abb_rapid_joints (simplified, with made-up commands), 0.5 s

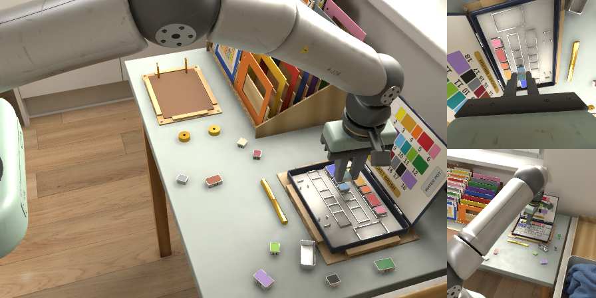R joints 24 64 29 71 -24 51 -79, 681 -68 56, 1 12 -99, -99 11 0, 18. Torso joints 541. Base. Camera 265 -644 726, 23 71 -67, 95 -30 0
MoveAbsJ [24.3,64.2,28.8,70.6,-24.0,51.5,-78.7], v10, fine, tool0;
g_MoveTo 18.4;
Set_torso [541.4];
Set_base [0.0,0.0,0.0];

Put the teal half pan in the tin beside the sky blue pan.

MoveAbsJ [25.5,67.0,29.5,67.5,-25.7,53.3,-86.1], v50, fine, tool0;
g_MoveTo 16.5;
Set_base [-0.2,0.0,0.0];
